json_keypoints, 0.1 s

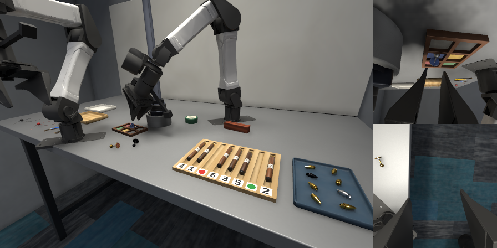R 234 -300 166, 29 19 -94, 85 -50 17, 75. L 39 -89 47, -43 -50 -75, 62 -76 16, 24. Camera 688 -72 238, -91 25 -33, 27 96 -2
{"right": {"points": [199.2, -322.9, 278.7, 193.8, -276.7, 158.3, 274.7, -324.0, 174.1]}, "left": {"points": [89.8, -28.3, 136.8, 52.3, -105.4, 49.9, 24.9, -71.9, 43.1]}}

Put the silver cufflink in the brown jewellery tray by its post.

{"right": {"points": [199.2, -322.8, 278.7, 193.9, -276.7, 158.3, 274.8, -324.0, 174.1]}, "left": {"points": [99.6, -10.9, 168.8, 75.1, -104.4, 85.7, 21.2, -38.7, 72.2]}}
